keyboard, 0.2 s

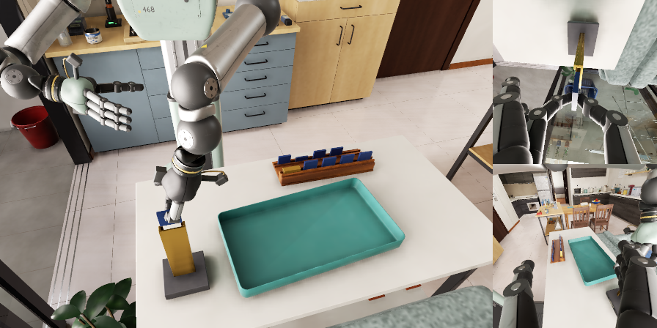R -278 403 642, 96 26 6, 7 -2 -100, 126, tips 0 -75 145, 23 74 147, 0 74 147, -23 74 147. L -170 542 420, -38 92 -2, 21 7 -98, 1, tips 0 10 144, 23 -88 141, 0 -8 146, -23 -84 143. Camera 843, 0 69 73, 100 0 0

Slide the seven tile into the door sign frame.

L> f11 x1 thumb 0 1 0 middle 0 0 -2
